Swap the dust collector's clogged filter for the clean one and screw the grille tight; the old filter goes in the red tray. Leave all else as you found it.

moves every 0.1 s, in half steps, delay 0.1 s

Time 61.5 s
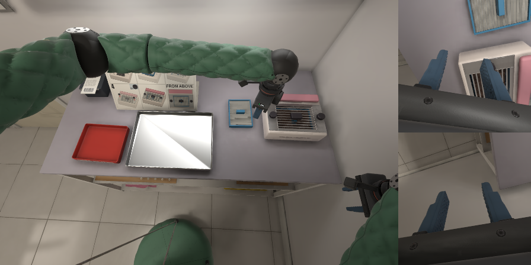C565 R614660269500600499526501597048e548650170 L552647340500600500565500576048e427575343

R509492617503578500500e475488656 L546522517501602498500
R508492619501578498500e468480658 L547522516500602500500
R507492620501578498500e469470656 L546522517500602500500
R508492616501576498500e474458647 L546518517501598498500
R508492616501576498500e478450643 L541520513501592498500
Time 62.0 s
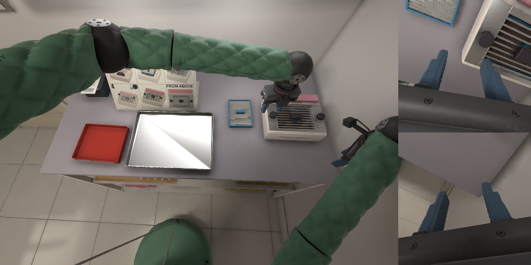C565 R618659301499600500584500554048e540644209 L566654345499600500600501491048e442571340

R508492619501578498500e482440641 L539516512501584498500
R509492614500578497500e487432632 L526510509501562498500
R508492613500576497500e494424623 L518504507501542498500
R506492606501570498500e503422609 L506502502501522498500
R504494592501560498500
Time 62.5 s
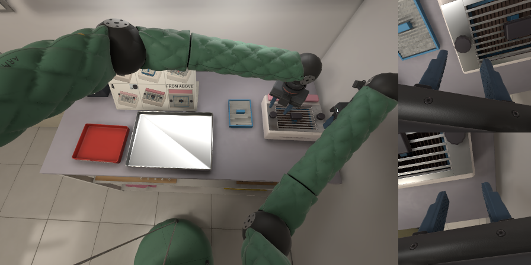C565 R621658333499600500599501485048e535627242 L573658348500600500582500443048e450569337

R502496564501544498500 L497496497500500500500
R501494543501530498500
R500496518501514498500
hold
hold
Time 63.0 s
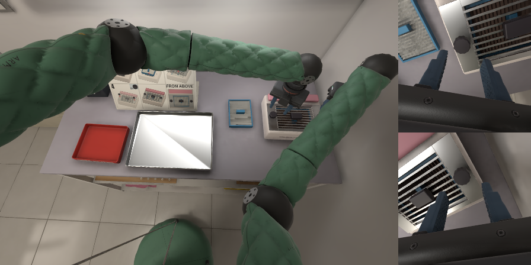C565 R622658344500600500593500462048e535620251 L573658348500600500582500443048e450569337

hold
R498498499500500500500
hold
L494496498
L495494496
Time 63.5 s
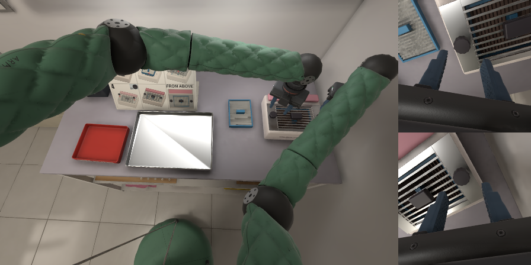C565 R622658344500600500593500463048e535620251 L573658348500600500582500443048e450569337

hold
L497494497
hold
hold
R495518503 L495520503
R494540508 L495542506
